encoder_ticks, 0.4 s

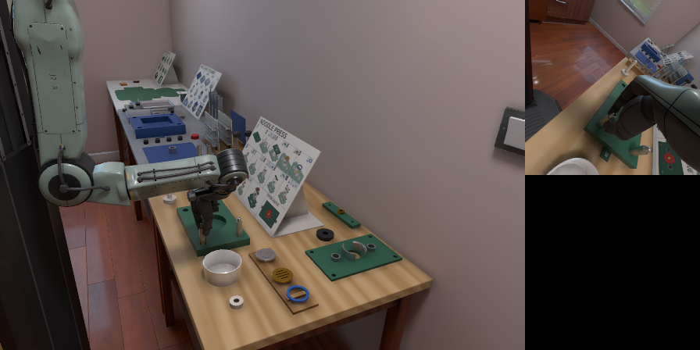R joints -14 -12 106 38 -104 -99, 283 175 837, -2 2 -100, -50 87 3, 4, tips 20 40 148, 21 72 150, 8 54 76, -13 52 67. Torso joints 765. Base. Camera 391 -726 1397, 6 91 -40, 100 -5 3
1884,1912,3259,2481,869,918,4,20,40,148,21,72,150,8,54,76,-13,52,67,765,0,0,2048

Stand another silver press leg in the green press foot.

1884,1913,3246,2479,879,910,0,22,51,145,23,61,147,8,53,76,-13,52,67,765,0,0,2048
